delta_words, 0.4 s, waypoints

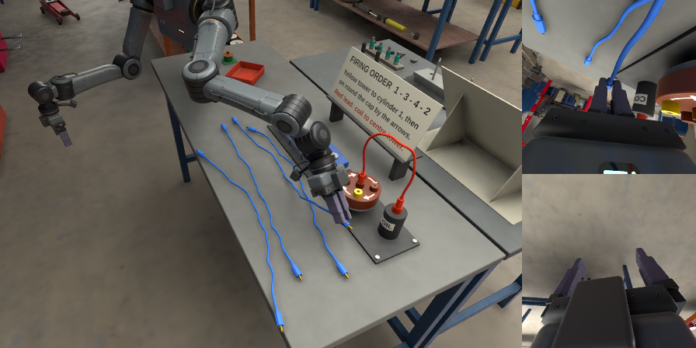R -824 880 1155, 0 100 0, -67 0 74, 94. L 199 670 554, 36 72 -59, 72 18 67, 13. Base. Camera 1553, 0 69 73, 100 0 0

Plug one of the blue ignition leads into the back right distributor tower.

R right 0 L left 21 up 26 away 20 tipnear 11 ccw 21 tipleft 24 close 13 B500500500
